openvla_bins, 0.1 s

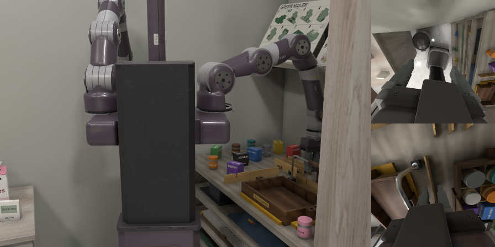R 489 175 1557, -4 98 20, 93 -3 35, 24. L -256 -66 1725, 1 98 22, 100 -1 2, 94. Base. Camera 605, -1 -97 -22

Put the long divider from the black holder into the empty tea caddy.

128 128 128 128 128 128 65 128 128 128 128 128 128 255 128 128 128
